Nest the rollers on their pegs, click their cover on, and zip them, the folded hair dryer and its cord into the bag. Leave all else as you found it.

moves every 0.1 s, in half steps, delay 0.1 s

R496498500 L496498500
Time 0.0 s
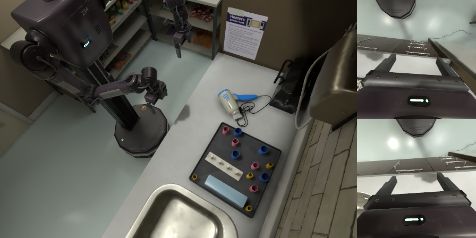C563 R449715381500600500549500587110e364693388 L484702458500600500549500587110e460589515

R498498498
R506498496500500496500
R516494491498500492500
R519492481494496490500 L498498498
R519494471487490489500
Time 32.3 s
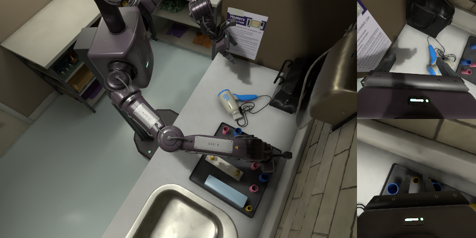C563 R579736303550587495490500400034e470667314 L548692433563577490485500401110e491624511

R499498504
R499498504
hold
hold
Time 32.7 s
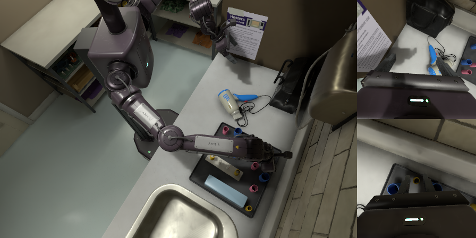C563 R580736303550587495490500400034e470668314 L549693434563577490485500401110e491624511

hold
R495518506
R494540508
R496548508
R497542503
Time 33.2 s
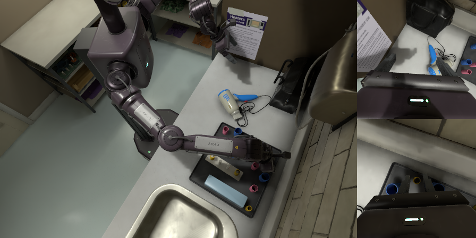C563 R579740304550587496490500400034e470669315 L549692434563577490485500401110e491624511

R497524503
hold
hold
R494496502500500500482
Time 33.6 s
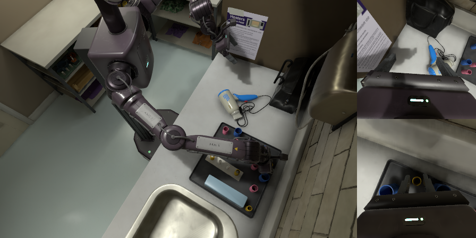C563 R580747304550587495490500400034e471672317 L549693434563577490485500401110e491624511

hold
hold
hold
hold
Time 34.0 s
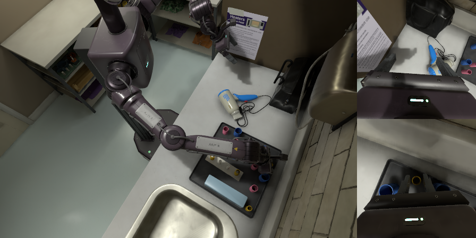C563 R579747303550587496490500400027e471672316 L549693434563577490485500401110e491624511

hold
R497490503
R497462503
R495430504
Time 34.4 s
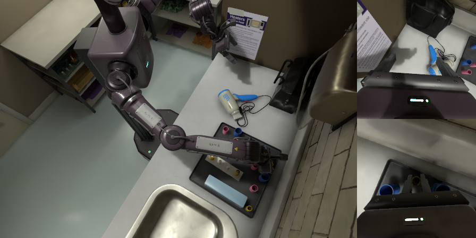C563 R579746304550587496490500400020e471671316 L549693434563577490485500401110e491624511

R487412504
R473414502
R442444501
R412478500
